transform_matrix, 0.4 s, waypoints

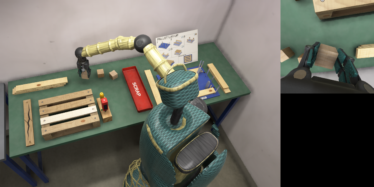R 910 57 146, 1 0 -100, 71 70 0, 54. Base. Camera -233 554 1568, 41 -42 -81, -63 -77 7
matrix: -0.705 0.709 0.008 0.910 0.709 0.705 -0.004 0.057 -0.008 0.003 -1.000 0.146; gripper: 0.054
base: 0.000 0.000 0.000

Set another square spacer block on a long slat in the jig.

matrix: -0.768 0.640 0.000 0.835 0.640 0.768 -0.004 -0.066 -0.003 -0.003 -1.000 0.181; gripper: 0.042
